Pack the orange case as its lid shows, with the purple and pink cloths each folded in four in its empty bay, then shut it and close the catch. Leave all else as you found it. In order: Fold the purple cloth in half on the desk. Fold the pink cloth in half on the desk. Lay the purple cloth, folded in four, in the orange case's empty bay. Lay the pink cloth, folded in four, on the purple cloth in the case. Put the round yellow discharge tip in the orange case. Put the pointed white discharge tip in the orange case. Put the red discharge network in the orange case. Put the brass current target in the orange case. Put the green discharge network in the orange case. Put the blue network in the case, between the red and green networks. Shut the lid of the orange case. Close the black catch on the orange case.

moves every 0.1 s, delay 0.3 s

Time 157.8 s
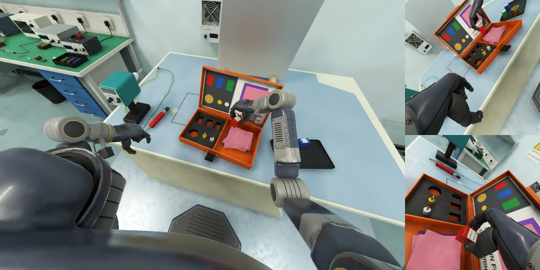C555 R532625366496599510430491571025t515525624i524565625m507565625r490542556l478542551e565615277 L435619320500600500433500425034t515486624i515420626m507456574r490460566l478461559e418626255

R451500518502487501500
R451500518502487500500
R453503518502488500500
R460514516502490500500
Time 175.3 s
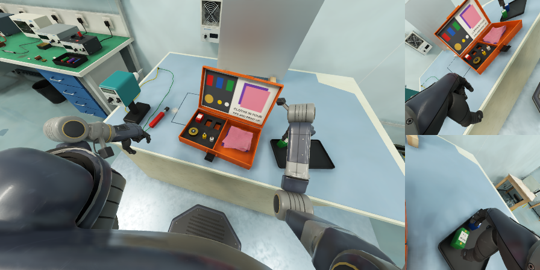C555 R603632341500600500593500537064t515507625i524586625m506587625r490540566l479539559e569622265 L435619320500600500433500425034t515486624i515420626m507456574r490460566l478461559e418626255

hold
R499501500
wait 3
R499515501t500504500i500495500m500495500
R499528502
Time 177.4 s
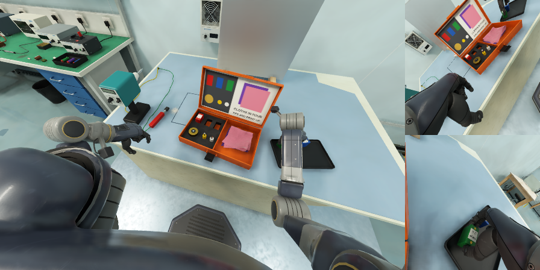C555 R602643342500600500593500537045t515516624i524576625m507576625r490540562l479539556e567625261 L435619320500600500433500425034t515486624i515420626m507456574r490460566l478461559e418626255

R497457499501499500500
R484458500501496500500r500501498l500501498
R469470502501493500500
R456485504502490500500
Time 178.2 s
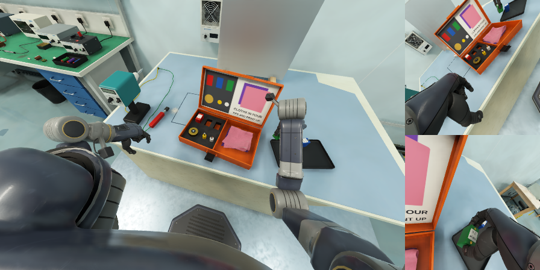C555 R581625344499600504585499552045t515515624i524576625m506576626r490541557l479541552e564622267 L435619320500600500433500425034t515486624i515420626m507456574r490460566l478461559e418626255

R447501511503486501500
R448501515503486501500
R449501519503486501500
R451500523503487501500
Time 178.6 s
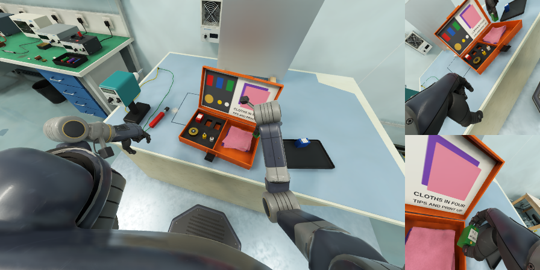C555 R557625349497600507573497569045t515515624i524576625m506576626r490542556l478542551e559623267 L435619320500600500433500425034t515486624i515420626m507456574r490460566l478461559e418626255

R453500526503487501500
R454500527503486501500
R455502527503486501500
R462513524503489501500
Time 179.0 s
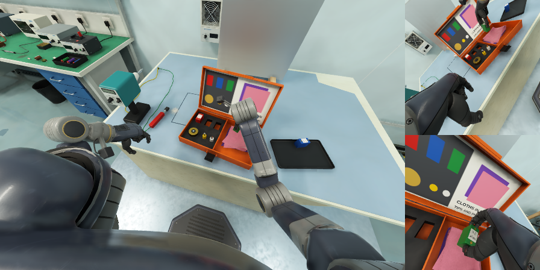C555 R538625358495599510559495580045t515515624i524576625m506576626r490542556l478542551e554619273 L435619320500600500433500425034t515486624i515420626m507456574r490460566l478461559e418626255

R472524518502492501500
R485523510501495501500
R496516503
R501510499501500500500
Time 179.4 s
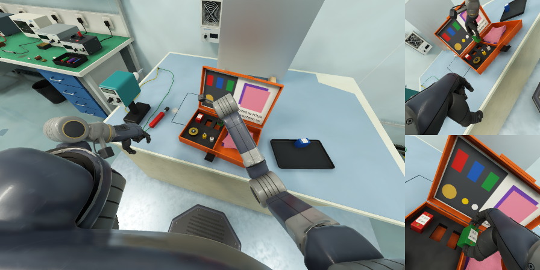C555 R520632369492599512544493590045t515515624i524576625m506576626r490542556l478542551e549616277 L435619320500600500433500425034t515486624i515420626m507456574r490460566l478461559e418626254

R502506498
R501503499
hold
hold
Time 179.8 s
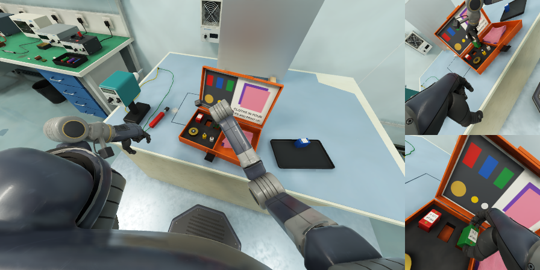C555 R519636370492599512544492590045t515515624i524576625m506576626r490542556l478542551e549617276 L435619320500600500433500425034t515486624i515420626m507456574r490460566l478461559e418626255

hold
hold
hold
R501500499
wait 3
R500502499500501499500
R500504499500501498500
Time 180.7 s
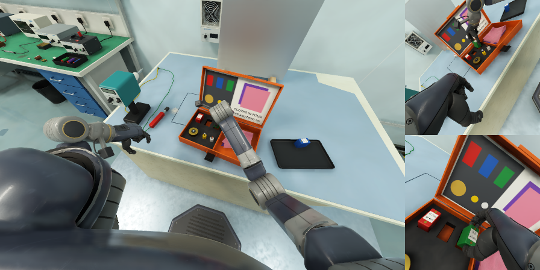C555 R520636370492599513544492590045t515515624i524576625m506576626r490542556l478542551e549617276 L435619320500600500433500425034t515486624i515420626m507456574r490460566l478461559e418626255

R500505497
R501505496
R502504498499501499500
R501504500
R499505501497500498500
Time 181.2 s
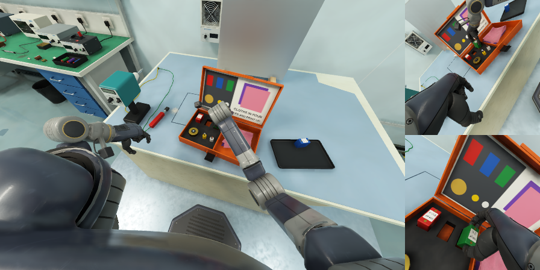C555 R520637369494599512544492589045t515515624i524576625m506576626r490542556l478542551e549618275 L435619320500600500433500425034t515486624i515420626m507456574r490460566l478461559e418626255

R498506502495500497500
R499504502
R500502500499500499500
hold
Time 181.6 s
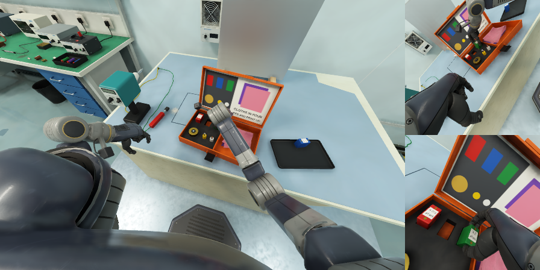C555 R519640370497600508545495589045t515515624i524576625m506576626r490542556l478542551e548616278 L435619320500600500433500425034t515486624i515420626m507456574r490460566l478461559e418626255

hold
R499505501496500497500t501511498i500494499m500494498r500501500
R498510503493500495500t500504500i500498500m500498500
R499507502495500497500t500499500i500501500m500501500r500499500
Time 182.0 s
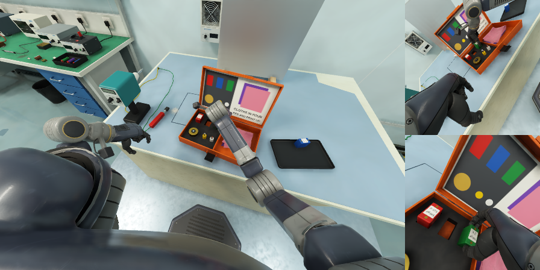C555 R519640370498600507545495589045t515515624i524576625m506576626r490542556l478542551e548615278 L435619320500600500433500425034t515486624i515420626m507456574r490460566l478461559e418626255

Rt500498500i500502500m500502500r500499500
Rt500497500i500504500m500504500
R501496498t500496500i500504500m500504500
R505479497500501500500t500494500i500508500m500509500r500500503l500499504
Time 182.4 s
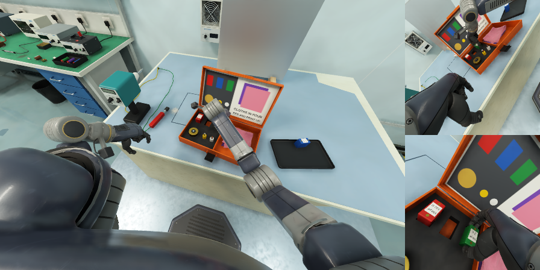C555 R519643371502600500544499590049t515513624i524577625m506577626r490542556l478542551e546612281 L435619320500600500433500425034t515486624i515420626m507456574r490460566l478461559e418626254

R512463494500503500500r500499503l500499503
R527471486500508500500r500499507l501498506e513501500
R542489479500513500500t500499500m500501500l500499503
R549500475500514500500i500501500l500500503
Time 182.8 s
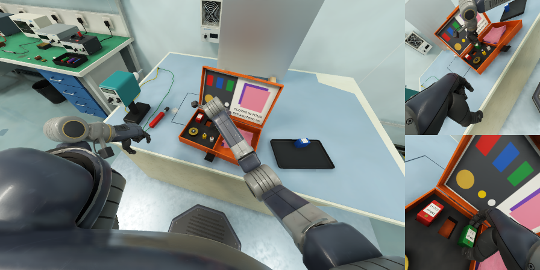C555 R521636370502600500545499589060t515509624i524583625m506584626r490541558l478541553e546611282 L435619320500600500433500425034t515486624i515420626m507456574r490460566l478461559e418626254

R551501475500514500500r500500502l500500502
R550502475500515500500r500500502
R550502476500515500500r500500502
R551502477500515500500l501500501
